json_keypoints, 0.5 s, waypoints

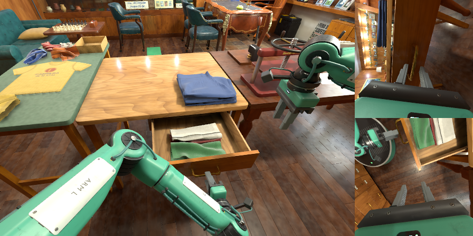R 464 -391 958, -1 0 -100, 98 -17 -1, 40. L 433 -178 697, 94 0 -34, -34 1 -94, 31. Base. Head -8 42. Camera 137 -15 1310, 73 -10 -67, -14 -99 0
{"right": {"points": [464.6, -390.7, 1078.1, 434.1, -385.7, 958.3, 493.6, -396.2, 957.9]}, "left": {"points": [320.0, -178.1, 737.9, 424.2, -177.7, 673.1, 441.6, -178.0, 721.5]}, "base": [0.0, 0.0, 0.000], "head": [-0.140, 0.734]}

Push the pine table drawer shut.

{"right": {"points": [464.9, -390.7, 1078.3, 434.4, -385.7, 958.5, 493.9, -396.3, 958.1]}, "left": {"points": [347.0, -177.3, 727.1, 451.7, -177.6, 663.1, 468.7, -178.1, 711.6]}}
